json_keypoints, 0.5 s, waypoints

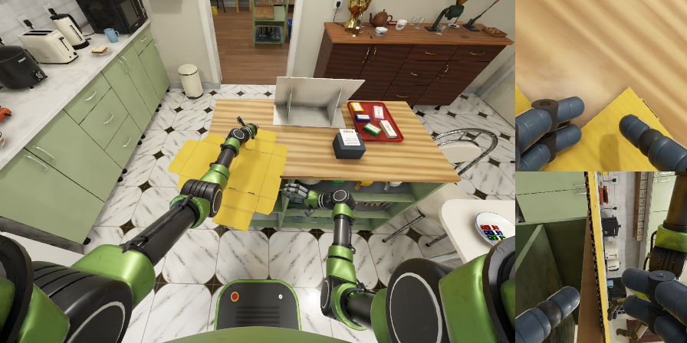R 527 -129 4, 36 93 1, -1 -1 100, 32, tips 0 -25 145, 12 24 147, -12 23 147. L 880 49 30, 72 6 -70, 40 -85 35, 27, tips 0 22 146, 12 -21 147, -12 -22 147. Base. Head 0 54. Camera 107 -1 745, 58 0 -81, 0 -100 0
{"right": {"points": [483.2, -240.6, 3.5, 526.8, -128.6, -21.3, 526.6, -128.9, 30.3], "thumb": [0.0, -25.0, 145.3], "index": [11.5, 23.9, 146.7], "middle": [-11.5, 23.4, 146.6]}, "left": {"points": [794.0, 42.6, 113.8, 889.2, 29.4, 38.3, 870.3, 69.0, 22.0], "thumb": [0.0, 22.4, 145.5], "index": [11.5, -21.1, 146.9], "middle": [-11.5, -21.8, 146.5]}, "base": [0.0, 0.0, 0.000], "head": [0.001, 0.949]}

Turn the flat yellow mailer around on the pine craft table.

{"right": {"points": [489.3, -223.1, 2.7, 533.2, -111.4, -22.6, 533.0, -111.5, 28.7], "thumb": [0.0, -24.6, 145.4], "index": [11.5, 23.6, 146.9], "middle": [-11.5, 23.2, 146.5]}, "left": {"points": [796.4, 45.3, 113.2, 892.0, 31.3, 38.1, 872.6, 72.0, 21.2], "thumb": [0.0, 23.0, 146.0], "index": [11.5, -21.4, 147.0], "middle": [-11.5, -22.8, 147.5]}, "base": [0.0, -0.1, 0.000]}
